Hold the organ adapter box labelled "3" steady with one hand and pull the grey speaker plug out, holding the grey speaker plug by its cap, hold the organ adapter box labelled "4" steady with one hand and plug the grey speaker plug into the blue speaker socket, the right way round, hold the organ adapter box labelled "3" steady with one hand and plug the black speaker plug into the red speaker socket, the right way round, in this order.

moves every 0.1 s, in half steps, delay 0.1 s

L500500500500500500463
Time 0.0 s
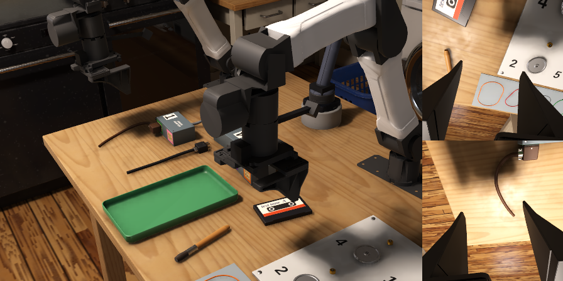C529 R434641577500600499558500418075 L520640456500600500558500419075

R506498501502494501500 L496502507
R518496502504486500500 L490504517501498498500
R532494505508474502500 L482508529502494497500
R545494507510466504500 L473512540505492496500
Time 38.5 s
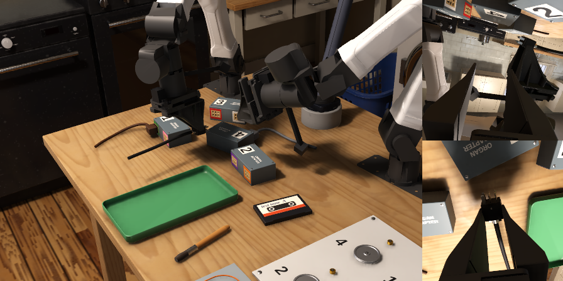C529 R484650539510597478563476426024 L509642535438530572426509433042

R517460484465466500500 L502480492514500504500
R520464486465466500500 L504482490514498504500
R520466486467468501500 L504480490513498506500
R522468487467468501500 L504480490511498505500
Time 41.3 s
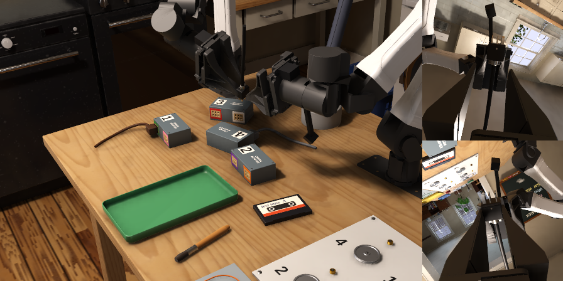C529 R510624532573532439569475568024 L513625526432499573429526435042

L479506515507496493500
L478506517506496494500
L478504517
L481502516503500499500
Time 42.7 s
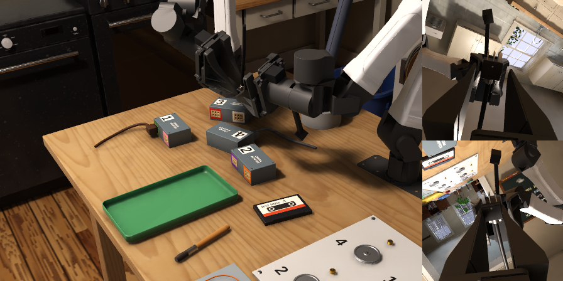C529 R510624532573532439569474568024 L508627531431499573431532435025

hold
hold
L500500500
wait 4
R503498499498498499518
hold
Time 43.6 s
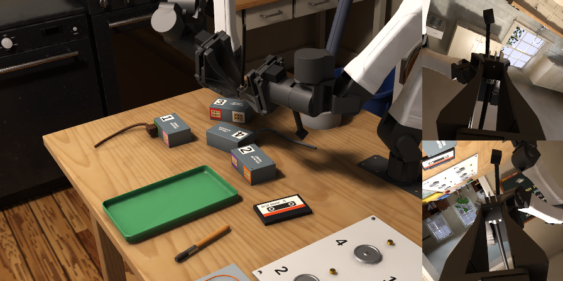C529 R510624532573531439568474568026 L508627532431499573431532435024

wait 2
R499498502 L501500498
R496494502 L503500495
R494492506 L508498491501500498500
R488486509501500503500 L513496487502498497500
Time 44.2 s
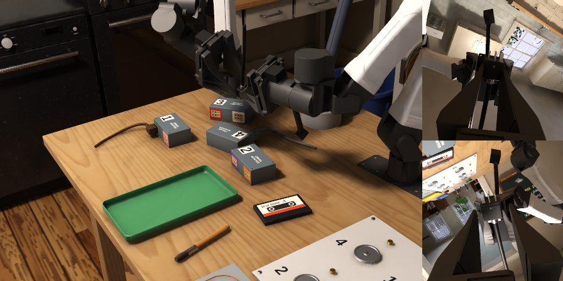C529 R509623532573531439568475569042 L508627531431499573431532435024

R488488516503500507500 L509498485503496488500
R495492523504498512500 L499504486504492479500
R505500531506498518500 L487510487506488471500
R511508535510498522500 L476514490507484465500
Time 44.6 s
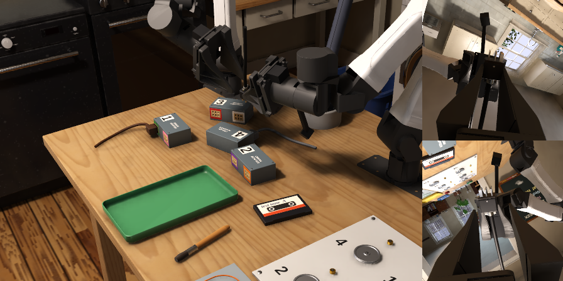C529 R508622535572536441569476569042 L509627528429504570437539433024

R517514541512496526533 L467516492507482462500
R522518549515494530500 L463518496506480459500
R523520554515492533500 L461518499504480458500
R523524559516492535500 L456518503504482458500
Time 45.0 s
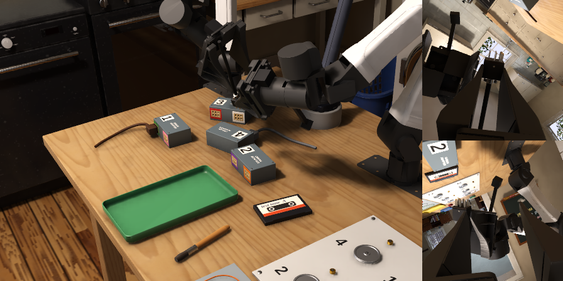C529 R511624542567550445570481569075 L504630527425517563453553430024

R524528561518490537500 L455516508504482458500
R524528561519490538500 L454516510503482457500
R522530563519488538500 L455516512503480457500
R517532564519488538500 L454518514503482457500
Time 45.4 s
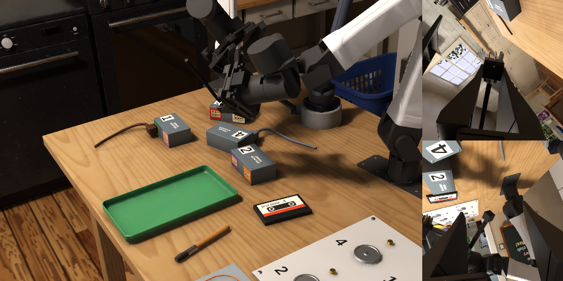C529 R517629554555572457568490572075 L495634528426539554481565427024

R515532563519488538500 L456520518503482457500
R512530561519488538500 L457520521503482457500
R509530557520490536500 L459520524501480456500
R504532554522490537500 L462518528500480458500
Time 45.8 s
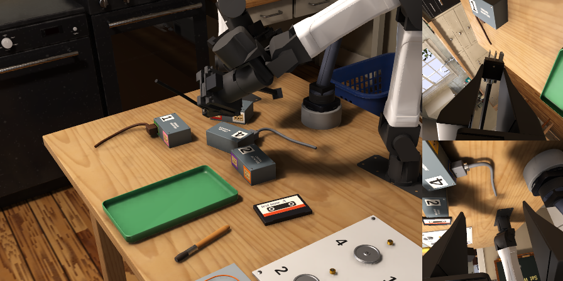C529 R519634564542586469564496577075 L488637531432556548504568427024

R500534549521490539500 L469520532500480458500
R497534543521488539500 L474520538502480459500
R494532536520488536500 L478522543503480457500
R493532531520490536500 L481522550501480456500
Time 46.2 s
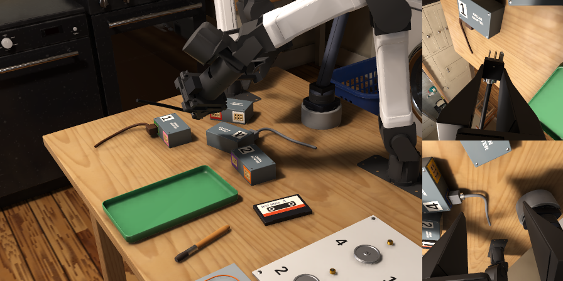C529 R520640573522596484559500581075 L482640537444572540531563429024

R491530527520490536500 L487522555500480458500
R487528525518490537500 L494520560500478458500
R485528524519490535500 L499522563500478458500
R486528519517492534500 L505522564499478460500
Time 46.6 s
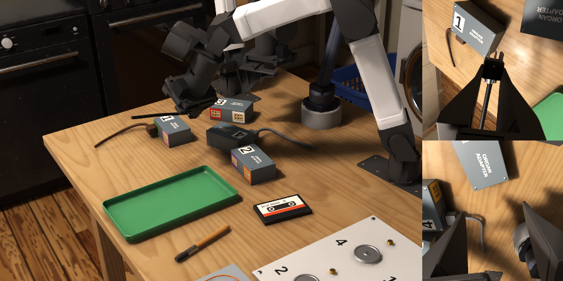C529 R519645579500600497552502585075 L479644547461585534555552435024

R485526517517492534500 L511522566499478460500
R484524514515492533500 L517522564499478460500
R483522513515492530500 L520524564497476458500
R482518510514494527500 L523524559497476458500
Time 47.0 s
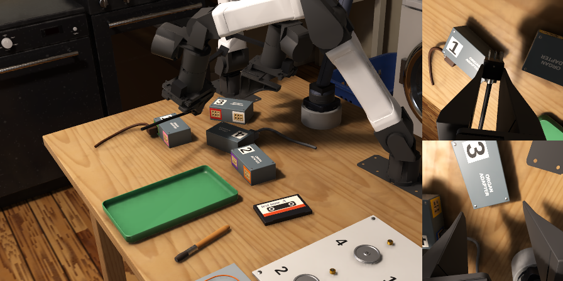C529 R516650582479597508546503588075 L481648559480593530575534444024

R481516507512494526500 L526522553498478461500
R482514503511494523500 L528520550499480464500
R483512501509494520500 L525516543500482469500
R486508501508496514500 L520512533500484477500
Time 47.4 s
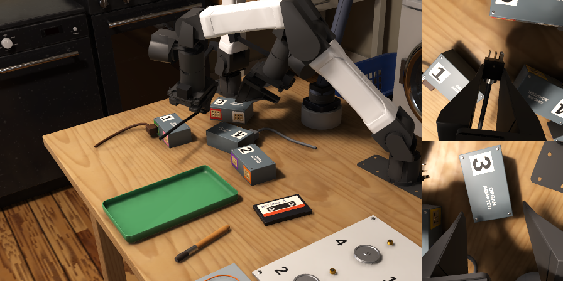C529 R513654583463592514542503591075 L486652569499596527588513455024

R488506500505498510500 L514506523500490484500
L509504512
hold
hold
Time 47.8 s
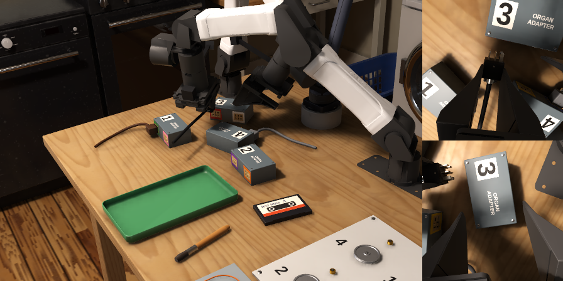C529 R512655583457589516540502592075 L488653574508596527592503461024

R497510498 L501512505499500497500
R497520498501502503500 L501522510499502495500
R498528496499504502500 L499528513499504495500
R498528496 L499528513500504496500
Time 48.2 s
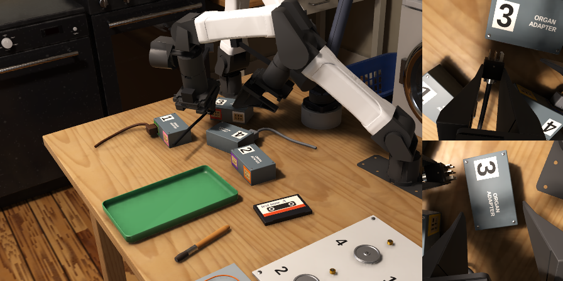C529 R511658583457589517541502591075 L488656575510596526591501460024

R499526497 L501528510
R499524497 L502526504501502498500
R499520497 L502522501
R499514497 L502516501
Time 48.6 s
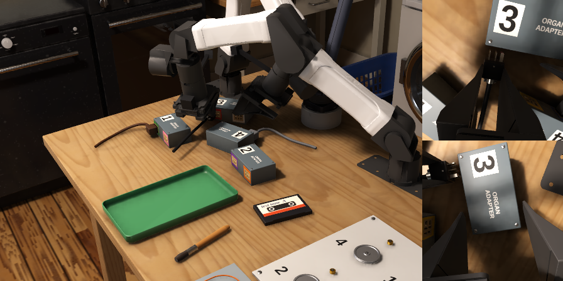C529 R511662583457589517542502591075 L488661576512596526591500459024

R499508497
L501504503
hold
R499502497500500500460
R499502497500500500460
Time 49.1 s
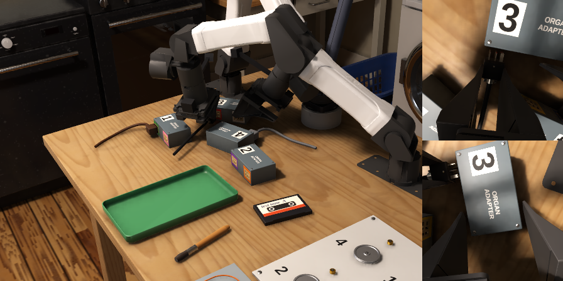C529 R511663582457589518542502591075 L488662576512596526591500459024

R499502497500500500460
R499500497497500501490
R499500497497500501490
R499502497497500501490
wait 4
L497506493
L493510484503502499500
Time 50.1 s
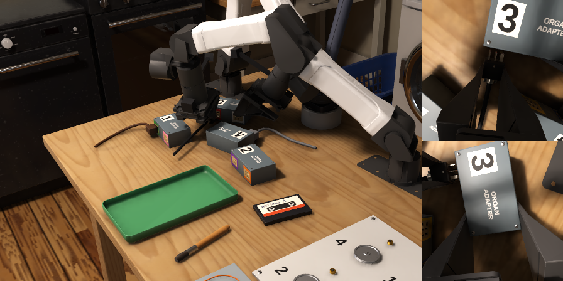C529 R511663583457588518542502591060 L488662575512596526591500459024

L493514484503504499500
L496512488
L499512495
L499510497
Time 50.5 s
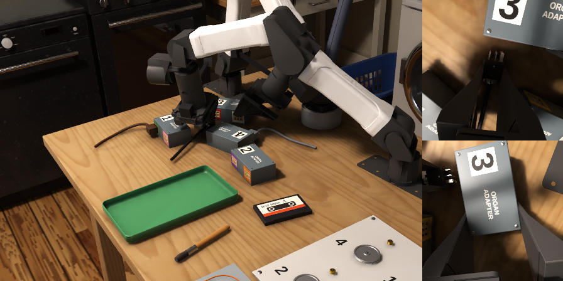C529 R511663583457588518542502591060 L487664573512596526591500458024

hold
L499502502
hold
hold
R499502497498500499515 L497502501501500503514
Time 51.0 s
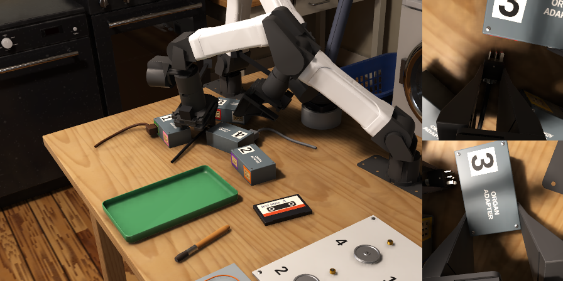C529 R511663583457588518542502591060 L488665573513596527591500458024

hold
hold
hold
R500496496 L497492501
R500486496 L499484502
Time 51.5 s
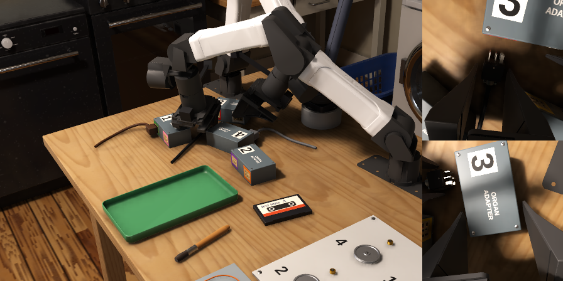C529 R511663583457589518542502591075 L488666573512596527591500458038

R502470497495500497500 L500472500501502503500
R501454498493500496500 L499460497502506504500
R499446502491500495500 L505452491503514507500
R499448506491502495500 L513448482506524509500
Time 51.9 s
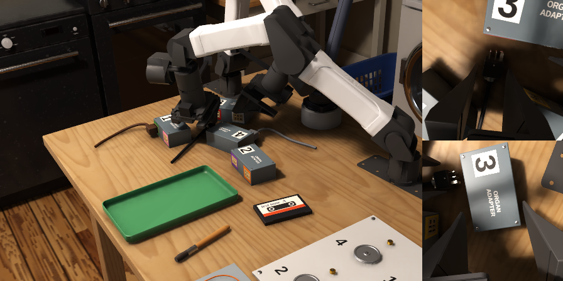C529 R511657582459590515542505590075 L487661573511596527590502456038

R500456512491502492500 L522450471506534509500
R500468516490504489500 L527454463506540509500
R498476518491504488500 L535462458506544506500
R498482518491504488500 L543470453504544505500
